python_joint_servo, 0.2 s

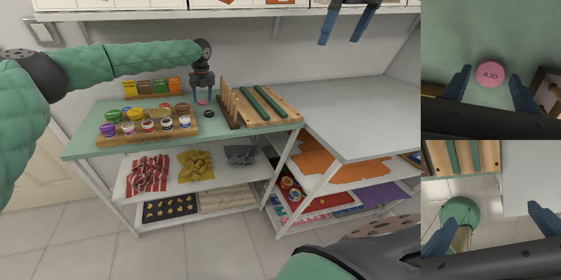R joints 16 119 5 115 125 -96 25, 505 -543 309, 0 0 -100, 0 -100 0, 110. L joints 99 2 -97 72 100 -86 62, 823 -238 24, 0 0 -100, -14 -99 0, 60. Torso joints 482. Base. Camera 139 -35 398, 70 -25 -67, -34 -94 0
right.servo_j([0.277, 2.075, 0.090, 2.015, 2.175, -1.682, 0.431])
right.gripper.move(0.110)
left.servo_j([1.729, 0.031, -1.689, 1.258, 1.750, -1.504, 1.074])
left.gripper.move(0.060)
torso.move(0.482)
base.move(0.000, 0.000, 0.000)

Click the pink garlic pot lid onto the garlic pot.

left.servo_j([1.719, 0.031, -1.693, 1.260, 1.740, -1.497, 1.075])
